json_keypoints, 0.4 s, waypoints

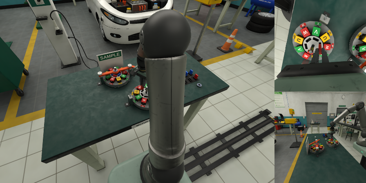R 483 -132 122, 0 0 -100, 87 49 0, 9. Camera 4 118 671, 60 -26 -76, -40 -91 0
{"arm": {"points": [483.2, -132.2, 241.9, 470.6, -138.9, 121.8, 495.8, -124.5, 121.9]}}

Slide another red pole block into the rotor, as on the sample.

{"arm": {"points": [483.1, -131.7, 231.9, 474.5, -136.6, 111.9, 491.9, -126.6, 111.9]}}
